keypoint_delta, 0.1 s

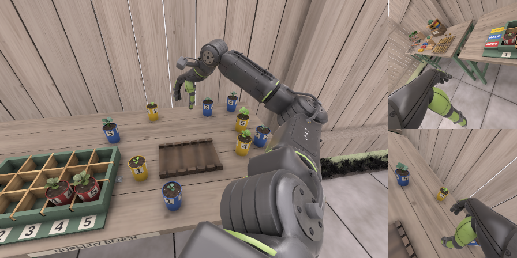R -37 323 590, -10 99 -7, -62 -1 79, 67, tips 15 6 124, 24 88 126, 6 88 125, -10 40 66, -22 39 60. L -538 247 -143, 0 100 1, 90 1 -44, 96, tips 15 12 123, 21 -106 124, 4 -106 125, -13 -107 122, -28 -104 102. Base. Head -59 38. Camera 1286, 0 61 79, 100 0 0

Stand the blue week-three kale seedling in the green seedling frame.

R530499543503500498504501510t500500500i500500500m500500500r500500500l501500500 L500500500 B500500500
